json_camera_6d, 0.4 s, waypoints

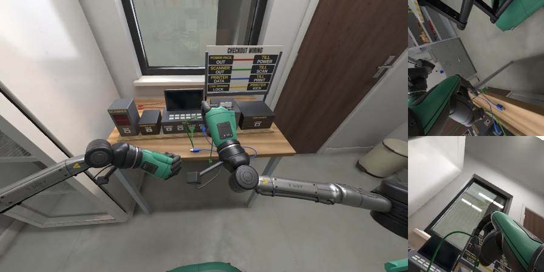R 1 -68 421, -30 -38 88, -10 -90 -42, 0, tips 18 39 107, 20 51 109, 7 45 63, -10 43 56, -22 42 51. L -104 85 481, 35 -16 92, -74 -65 17, 17, tips 15 -25 124, 16 -70 126, 6 -44 74, -10 -40 66, -21 -40 59. Base. Head -6 34. Camera 1292, 1 -74 -67
{"right": {"position": [0.001, -0.068, 0.421], "rotation": [-0.950, 0.210, -0.232, -0.096, -0.901, -0.423], "gripper": 0.000, "thumb": [0.018, 0.039, 0.107], "index": [0.020, 0.051, 0.109], "middle": [0.007, 0.045, 0.063], "ring": [-0.010, 0.043, 0.056], "little": [-0.022, 0.042, 0.051]}, "left": {"position": [-0.104, 0.085, 0.481], "rotation": [-0.568, 0.746, 0.349, -0.744, -0.646, 0.169], "gripper": 0.017, "thumb": [0.015, -0.025, 0.124], "index": [0.016, -0.070, 0.126], "middle": [0.006, -0.044, 0.074], "ring": [-0.010, -0.040, 0.066], "little": [-0.021, -0.040, 0.059]}, "base": [0.000, 0.000, 0.000], "head": [-0.100, 0.601]}

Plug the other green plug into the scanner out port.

{"right": {"position": [-0.004, -0.077, 0.411], "rotation": [-0.952, 0.201, -0.229, -0.079, -0.889, -0.452], "gripper": 0.000, "thumb": [0.018, 0.049, 0.101], "index": [0.021, 0.041, 0.101], "middle": [0.007, 0.045, 0.063], "ring": [-0.010, 0.043, 0.056], "little": [-0.021, 0.041, 0.051]}, "left": {"position": [-0.053, 0.096, 0.480], "rotation": [-0.379, 0.910, 0.167, -0.874, -0.412, 0.257], "gripper": 0.018, "thumb": [0.015, -0.025, 0.124], "index": [0.015, -0.070, 0.126], "middle": [0.006, -0.044, 0.075], "ring": [-0.010, -0.040, 0.066], "little": [-0.021, -0.040, 0.059]}, "base": [0.000, 0.000, 0.000], "head": [-0.101, 0.601]}
